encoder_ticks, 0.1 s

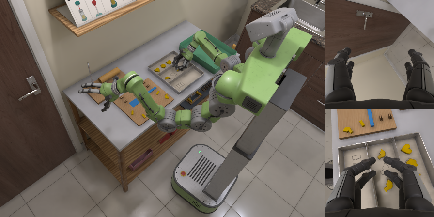R joints 20 -8 77 24 76 -114 37, 555 -203 940, 19 58 -79, 95 -30 1, 17, tips 18 -16 146, 18 16 147, -18 18 147, -18 -17 147. L joints 30 20 36 96 135 127 133, 591 492 1219, 66 38 -65, -58 -29 -76, 126, tips 18 74 147, 18 -74 147, -18 -74 147, -18 74 147. Torso joints 768. Base. Camera -69 919 2190, 31 -50 -81, -78 -62 8
2272,1952,2926,2323,2910,747,2474,17,18,-16,146,18,16,147,-18,18,147,-18,-17,147,2391,2278,2453,3136,3585,3490,3559,126,18,74,147,18,-74,147,-18,-74,147,-18,74,147,768,0,0,2048

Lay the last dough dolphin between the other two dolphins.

2237,1977,2917,2296,2942,692,2440,17,18,-16,146,18,16,146,-18,17,147,-18,-17,147,2391,2278,2453,3136,3586,3490,3559,126,18,74,147,18,-74,147,-18,-74,147,-18,74,147,768,0,0,2048
